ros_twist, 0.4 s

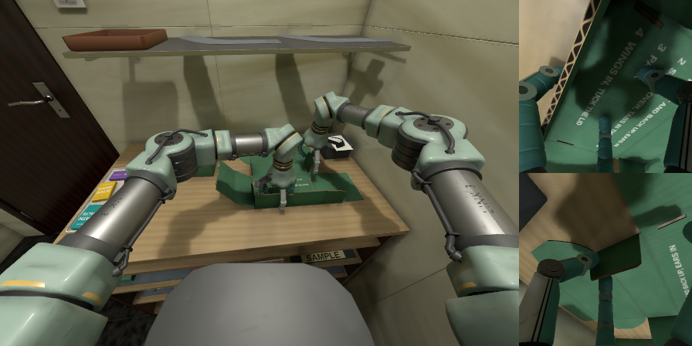R 696 -209 60, 21 2 -98, -53 84 -10, 71, tips 0 -18 147, 81 47 137, -16 10 142. L 520 -71 16, 2 -1 -100, 43 90 0, 85, tips 0 51 147, 43 -26 146, -42 -25 146. Base. Head 0 43. Camera 104 0 518, 73 0 -68, 0 -100 0

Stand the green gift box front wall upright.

right_twist: {linear: {x: 0.000, y: 0.000, z: 0.000}, angular: {x: 0.00, y: 0.00, z: 0.00}}
right_gripper: {position: 0.048}
right_thumb: {thumb_x: 0.000, thumb_y: 0.038, thumb_z: -0.016}
right_index: {index_x: 0.014, index_y: 0.009, index_z: -0.008}
right_middle: {middle_x: 0.029, middle_y: -0.016, middle_z: -0.017}
left_twist: {linear: {x: 0.000, y: 0.000, z: 0.000}, angular: {x: 0.00, y: 0.00, z: 0.00}}
left_gripper: {position: 0.094}
left_thumb: {thumb_x: 0.000, thumb_y: 0.000, thumb_z: 0.000}
left_index: {index_x: 0.002, index_y: 0.001, index_z: 0.003}
left_middle: {middle_x: -0.005, middle_y: -0.003, middle_z: 0.000}
cmd_vel: {linear: {x: 0.000, y: 0.000}, angular: {z: 0.000}}
head: {pan: 0.00, tilt: 0.00}
